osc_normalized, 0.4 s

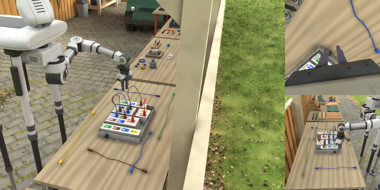R 559 341 109, 1 0 -100, 47 88 1, 26. Base. Camera 1152 -1315 1026, -24 84 -48, 96 28 2

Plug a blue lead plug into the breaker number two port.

[-0.193, 0.349, -0.030, 0.156, 0.348, 0.199, 0.53, 0.000, 0.000, 0.000]
